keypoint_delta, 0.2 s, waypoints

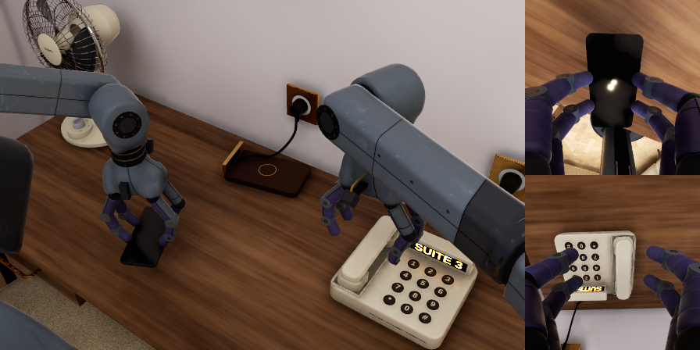R 152 682 648, 0 100 0, -81 0 59, 89, tips 22 -54 176, 22 54 176, -22 55 176, -22 -54 176. L -253 770 760, 0 100 0, 99 0 -17, 51, tips 22 34 175, 22 -36 176, -22 -36 176, -22 38 176. Camera 874, -3 65 76, 100 4 0

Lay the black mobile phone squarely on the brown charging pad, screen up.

R500500500503499497496500503t500500500i500500500m500500500r500500500 L483494515487500506515500493t500470488i500545481m500545481r500453480
